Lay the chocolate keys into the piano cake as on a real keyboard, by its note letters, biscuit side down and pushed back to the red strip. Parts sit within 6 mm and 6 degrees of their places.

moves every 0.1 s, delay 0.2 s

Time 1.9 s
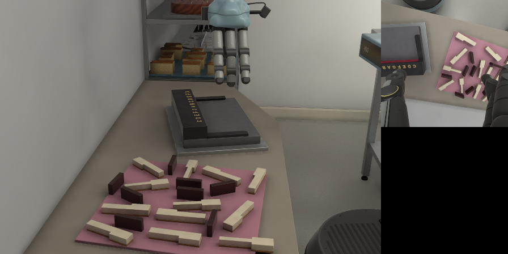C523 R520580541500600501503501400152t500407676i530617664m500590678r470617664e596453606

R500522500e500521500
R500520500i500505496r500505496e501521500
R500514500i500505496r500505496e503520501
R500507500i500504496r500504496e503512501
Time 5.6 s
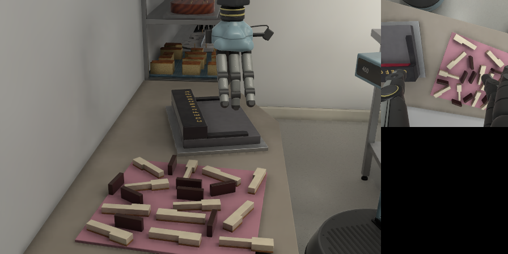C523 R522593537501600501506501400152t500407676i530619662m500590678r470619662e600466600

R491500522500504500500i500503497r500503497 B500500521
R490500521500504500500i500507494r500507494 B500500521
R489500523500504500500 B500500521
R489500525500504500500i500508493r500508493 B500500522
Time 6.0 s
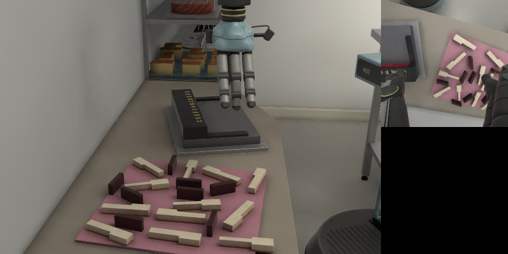C523 R523592536501600500506500400152t500407676i530617663m500590678r470617663e600466599

R489500525500504500500i500503497r500503497 B500500523
R488500525500504500500 B500500523
R488500526500504500500 B500500523
R487500527500505500500 B500500523
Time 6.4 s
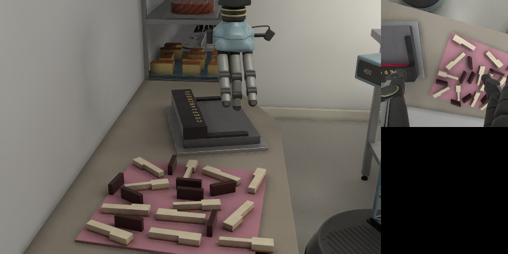C523 R523593536501600500507500400152t500407676i530624657m500590678r470624657e601465597

R488500527501505500500 B500500524
R487500527501505500500 B500500524
R487500527500505500500 B500500525
R487500528500505500500 B500500525
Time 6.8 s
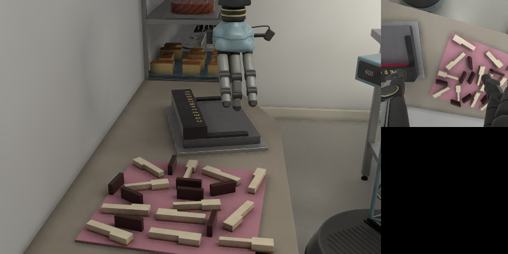C523 R523593536501600501507501400152t500407676i530625657m500590678r470625657e602465596

R487500529500505501500 B500500525
R487500529500505501500 B500500525
R487500530500505500500 B500500525
R487500529500505500500 B500500526
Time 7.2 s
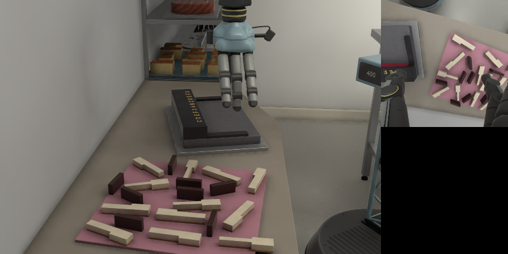C523 R523593535500600500506500400152t500407676i530625657m500590678r470625657e604465594

R486500529501505500500 B500500526
R487499529501505500500 B500500526
R486500530500505500500 B500500526
R486500531500505500500 B500500526
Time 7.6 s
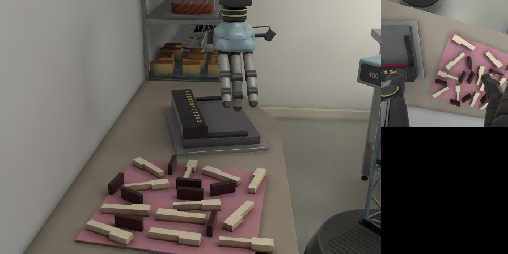C523 R523592535500600501507501400152t500407676i530625657m500590678r470625657e604465592

R486500530500505500500 B500500527
R486500530500505500500 B500500527
R486500531500505500500 B500500527
R486499531500505500500 B500500526
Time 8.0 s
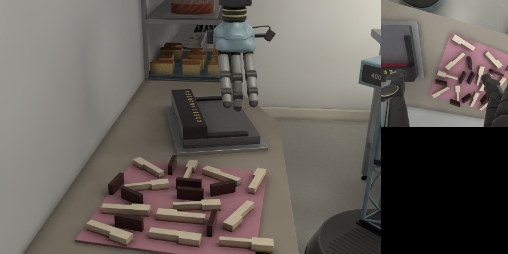C523 R523593535500600500507500400152t500407676i530625657m500590678r470625657e605465590

R486499531501506500500 B500500526
R486500530501506500500 B500500526
R486500530500505500500 B500500526
R485500531500505500500 B500500526
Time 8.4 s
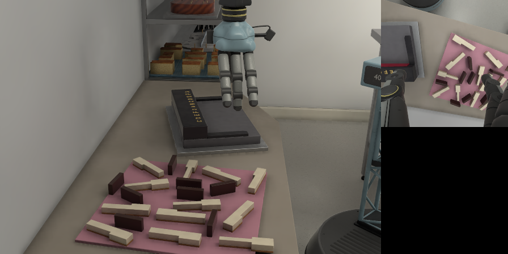C523 R523592535500600501507501400152t500407676i530625657m500590678r470625657e606465589

R486500531500505500500 B500500526
R486500529500505500500e496500513 B500500526
R486500530500505501500e496500513 B500500526
R486500530500505501500e497500512 B500500525
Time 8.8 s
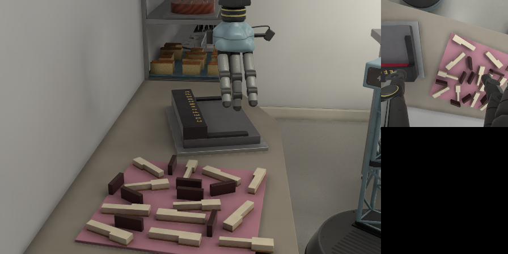C523 R523593536501600500507500400152t500407676i530625657m500590678r470625657e607465588

R487500530501505500500 B500500525
R487499530501506500500 B500500525
R487500529500505500500 B500500525
R487500529500505500500 B500500524
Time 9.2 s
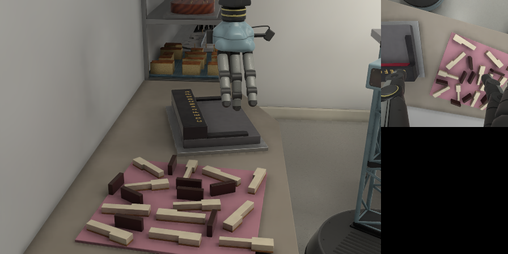C523 R523592536500600501506501400152t500407676i530625657m500590678r470625657e608465587

R486500528500505500500 B500500524
R487500528500505500500 B500500524
R488500528500505500500 B500500523
R488500528500505500500 B500500523
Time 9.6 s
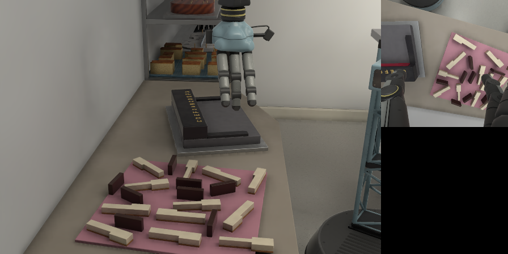C523 R523592536500600500506500400152t500407676i530625657m500590678r470625657e608465586

R487500528501505500500 B500500522
R488500526501504500500 B500500522
R488500526500504500500 B500500521
R488500525500505500500 B500500521
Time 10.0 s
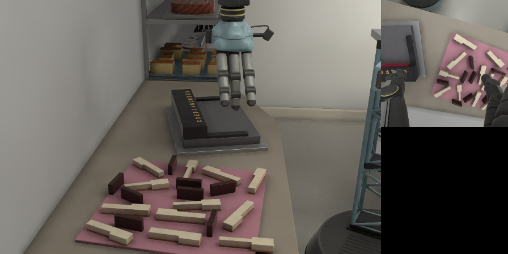C523 R522592537500600501506501400152t500407676i530625657m500590678r470625657e609465584

R488500525500505500500 B500500521
R489500524500504500500 B500500520
R490500524500504500500 B500500519
R490500524500504501500 B500500519
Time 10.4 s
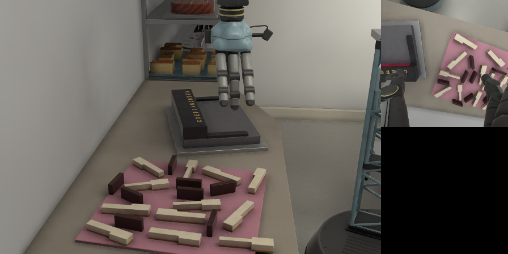C523 R522593537501600500505500400152t500407676i530625657m500590678r470625657e610465584

R490500522500504501500 B500500519
R490499522500504500500 B500500518
R490500522501504500500 B500500517
R490500521501503500500 B500500516
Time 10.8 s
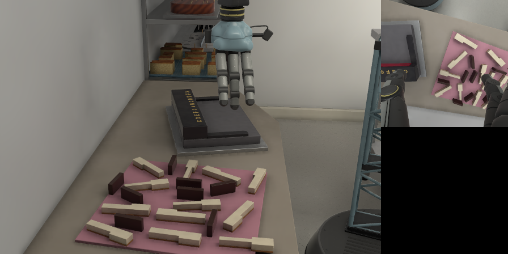C523 R522592538500600500505500400152t500407676i530625657m500590678r470625657e611465583

R491500520500503500500 B500500515
R491500520500503500500 B500500515
R492500519500503500500 B500500514
R493500516500503500500 B500500514
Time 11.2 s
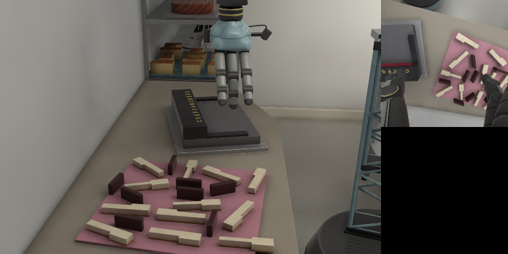C523 R521592539500600500505500400152t500407676i530625657m500590678r470625657e611465582

R493500516500503500500 B500500513
R493500516500503500500 B500500512
R493500515500503500500 B500500511
R494500515500503500500 B500500511
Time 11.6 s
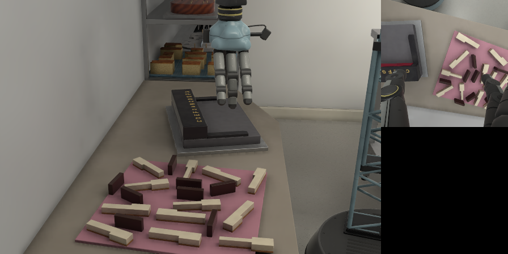C523 R521593540500600500504500400152t500407676i530625657m500590678r470625657e611466582

R494500514 B500500510
R495500513500502500500 B500500509
R495499511500502500500 B500500508
R495500511500502500500 B500500508
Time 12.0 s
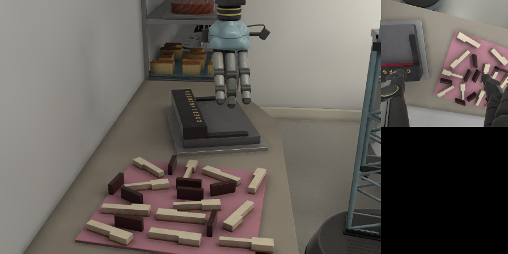C523 R521593541500600500504500400152t500407676i530625657m500590678r470625657e612466581

R496500510500502500500 B500500507
R496500509 B500500506
R497499508501501500500 B500500505
R497500507501501500500 B500500505
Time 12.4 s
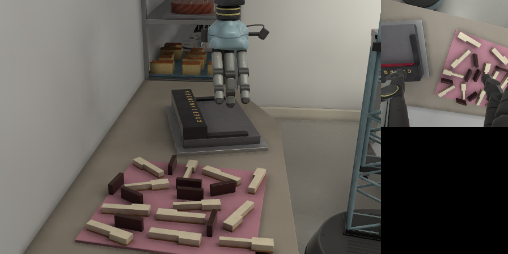C523 R520593542501600500503500400152t500407676i530625657m500590678r470625657e612466581

R497500506500501500500 B500500504
R498500505 B500500503
R498499505500501500500
R498499504
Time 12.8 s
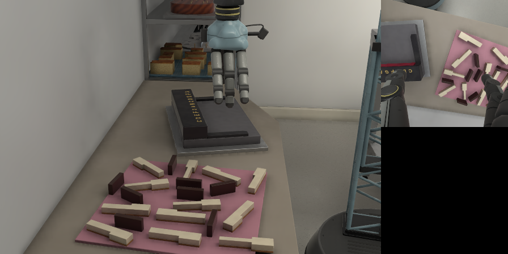C523 R520593542501600501503501400152t500407676i530625657m500590678r470625657e612466581

R498500504500501500500
hold
R500500501
hold
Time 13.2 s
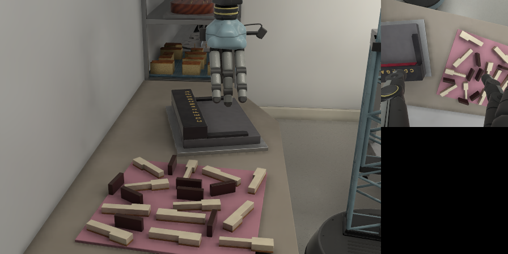C523 R519593544501600501502501400152t500407676i530625657m500590678r470625657e611466582

hold
B502500500
B510500500
B523500500
B537500500
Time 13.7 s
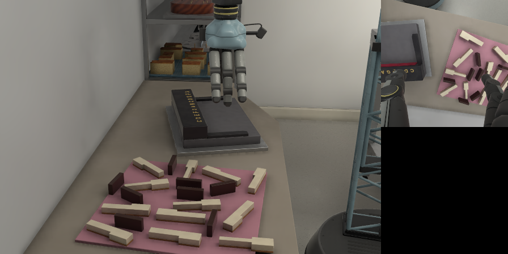C523 R519592543501600500502500400152t500407676i530625657m500590678r470625657e611466581

B548500501
B556500501
B562500501
B564500500
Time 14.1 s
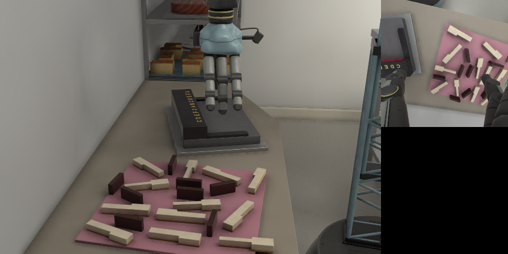C523 R514592527501600500502500400152t500407676i530625657m500590678r470625657e607466568

B563500500
B558500500
B550500501
B539500501
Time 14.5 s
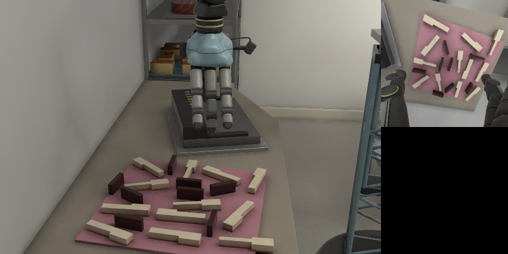C523 R507593502501600501502501400152t500407676i530625657m500590678r470625657e600466543

B527500500
B513500500
hold
hold
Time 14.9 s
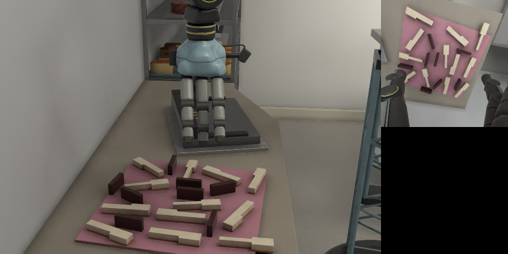C523 R502593487501600501502501400152t500407676i530625657m500590678r470625657e594466525

hold
hold
hold
R501499499
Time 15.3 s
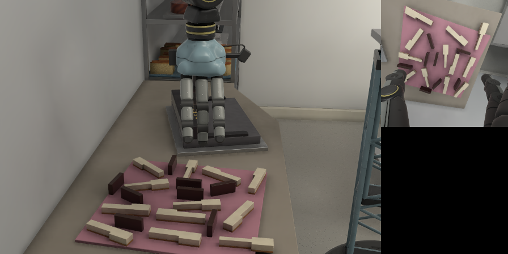C523 R502593487501600501502501400152t500407676i530625657m500590678r470625657e594466526

B500500498
R501500498 B500500497
R501500498 B500500495
R502500497500499500500 B500500494
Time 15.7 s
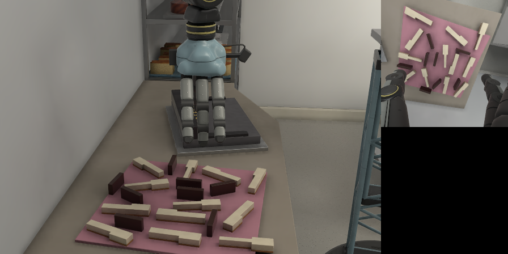C523 R502592488501600501502501400152t500407676i530625657m500590678r470625657e594466526

R502500496 B500500493
R502500494500499500500 B500500492
R503500492500499500500 B500500491
R504500491500498500500 B500500490
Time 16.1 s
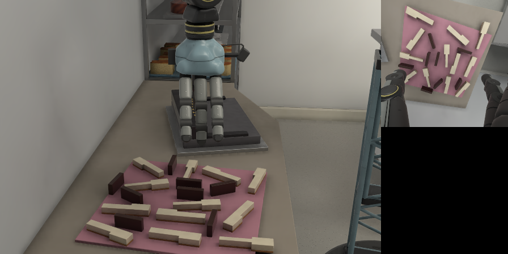C523 R502592489501600501501501400152t500407676i530625657m500590678r470625657e594466527

R505500490500498500500 B500500490
R505500489500498500500 B500500489
R505500488500498500500 B500500487
R505499488500498500500 B500500486
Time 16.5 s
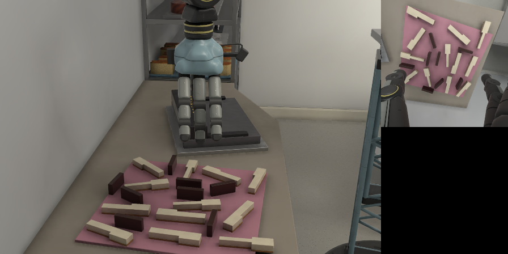C523 R501593490501600501501501400152t500407676i530625657m500590678r470625657e594466527

R506499487500498500500 B500500485
R507500485500497500500 B500500485
R507500483500497500500 B500500483
R508500482500497500500 B500500483
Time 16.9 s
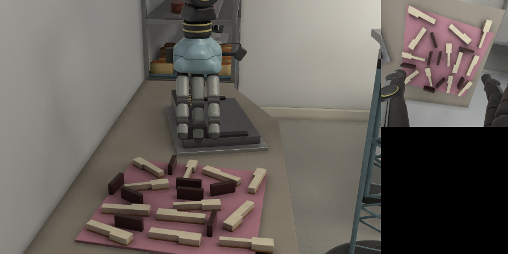C523 R501592491501600501500501400152t500407676i530625657m500590678r470625657e593466528

R508500482500497500500 B500500482
R509500480500497500500 B500500481
R509500479500496500500 B500500480
R509500479500496500500 B500500479
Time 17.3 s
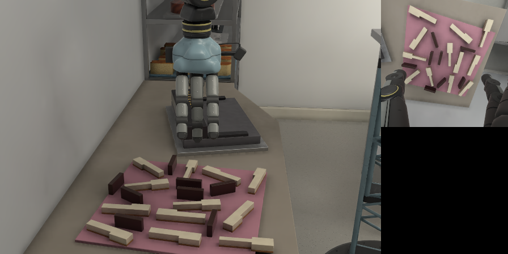C523 R500592492501600501499501400152t500407676i530625657m500590678r470625657e592466530

R509500477499496500500 B500500479
R510500476499496500500 B500500478
R510500476500496500500 B500500478
R511499475500496500500 B500500477
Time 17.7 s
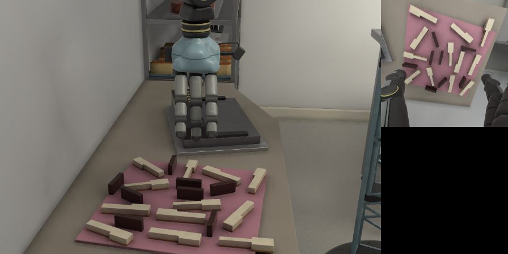C523 R500593493500600500499500400152t500407676i530625657m500590678r470625657e592465531

R511500474500496500500 B500500476
R511500474500496500500 B500500476
R511500473500495500500 B500500476
R511499472500495500500 B500500475
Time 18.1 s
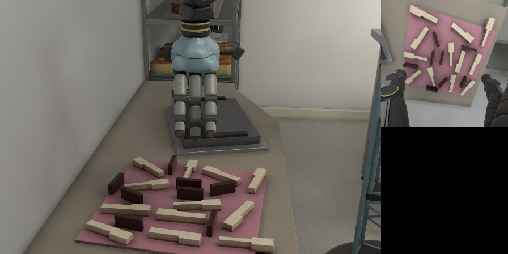C523 R500593494500600501498501400152t500407676i530625657m500590678r470625657e591465533

R512500472500495500500 B500500474
R512500472500495500500 B500500475
R512500471499495500500 B500500475
R512499470499495500500 B500500474
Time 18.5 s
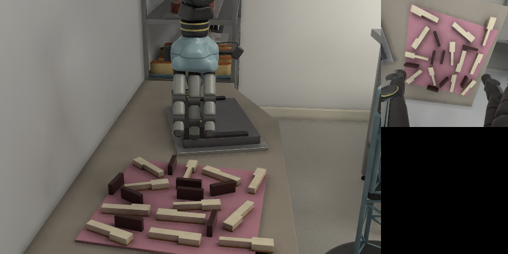C523 R499593495500600501498501400152t500407676i530625657m500590678r470625657e590465534

R512500471500495499500 B500500474
R512500471500495499500 B500500474
R513500470500495500500 B500500474
R513500470500495500500 B500500474
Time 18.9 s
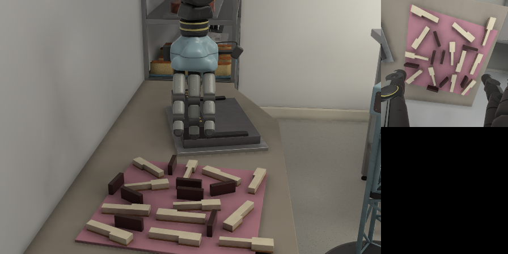C523 R499593495501600501498501400152t500407676i530625657m500590678r470625657e589465536

R513500469500495500500 B500500474
R512500469500495500500 B500500474
R512500470500495500500 B500500474
R512499471499495500500 B500500474
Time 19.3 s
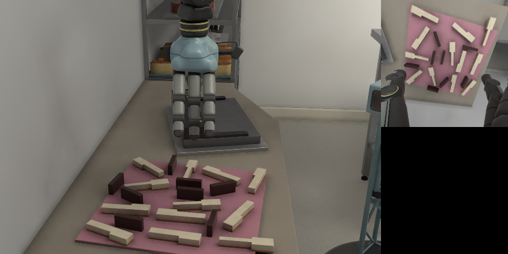C523 R499593495501600501498501400152t500407676i530625657m500590678r470625657e588465537

R512500470499495500500 B500500475
R512500470500495500500 B500500475
R513500470500495500500 B500500475
R512500471500495500500 B500500476
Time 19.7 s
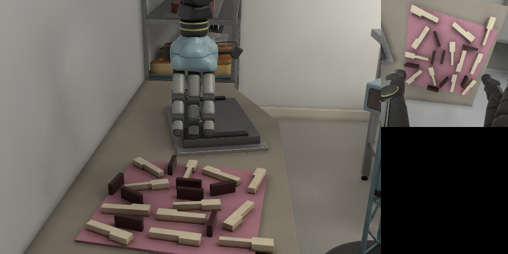C523 R499592495501600501497501400152t500407676i530625657m500590678r470625657e588465539

R511499472500495500500 B500500476
R511499471500495500500 B500500477
R512500472499495500500 B500500477
R512500473499495500500 B500500478
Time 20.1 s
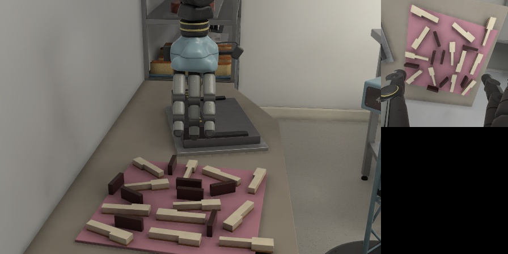C523 R499592495501600501498501400152t500407676i530625657m500590678r470625657e587465540

R511500474500496500500 B500500478
R510500474500496500500 B500500479
R510500475500496500500 B500500480
R510499476500495500500 B500500481
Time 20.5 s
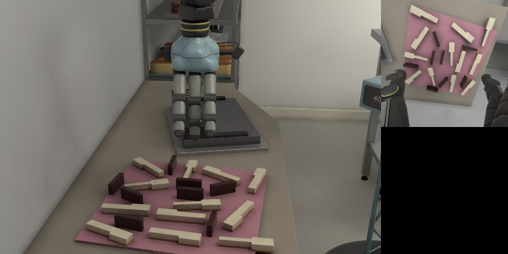C523 R499593494500600501498501400152t500407676i530625657m500590678r470625657e587464541

R510500476500496500500 B500500482
R510500477500496500500 B500500482
R509500479500496500500 B500500483
R508500480500497500500 B500500484
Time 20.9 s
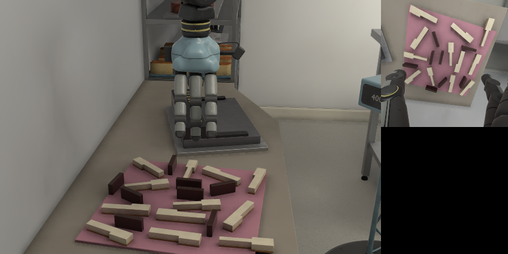C523 R500593493500600501499501400152t500407676i530625657m500590678r470625657e586465542

R508500480499497500500 B500500485
R508500481499497500500 B500500486
R508499483500497500500 B500500487
R507500483500497499500 B500500488
